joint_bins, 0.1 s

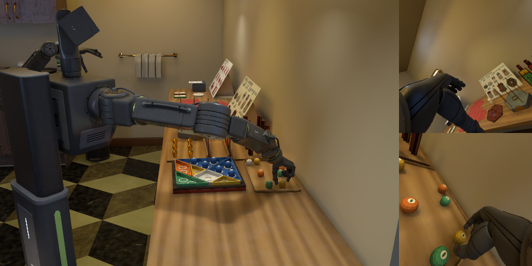R joints 91 73 -118 80 61 -31 52, 549 -529 32, 5 -2 -100, 93 -38 5, 23, tips 12 15 104, 12 64 106, 5 37 62, -8 34 55, -18 33 50. L joints 141 114 -98 119 106 -58 -11, 397 430 397, 61 -22 -76, -72 26 -64, 81, tips 13 10 103, 18 -89 104, 3 -90 105, -11 -90 102, -24 -88 86. Torso joints 685. Base. Camera -541 -1108 606, 70 64 -31, 67 -74 0

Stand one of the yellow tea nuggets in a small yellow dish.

127 128 128 128 127 128 129 58 128 130 128 128 126 128 128 128 128 128 128 128 128 128 128 128 128 128 128 128 128 128 255 128 128 128 128 128 128 128 128 128 128 128 128 128 128 128 128 128 128 128
